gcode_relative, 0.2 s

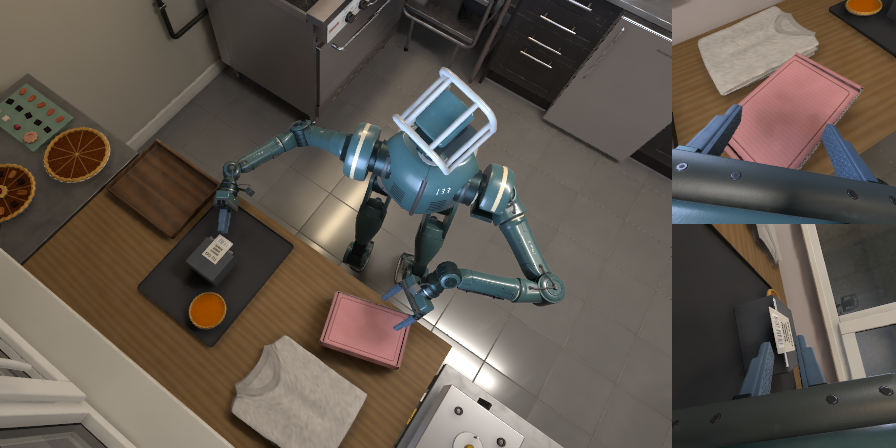R 383 -583 92, 96 25 -15, 17 -5 98, 26. L 478 35 180, 59 -52 -62, -78 -57 -27, 93. Base. Camera 796 -81 1492, -37 -10 -92, -33 94 4

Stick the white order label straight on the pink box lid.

T1 G91 G1 X13.9 Y3.0 Z-4.8
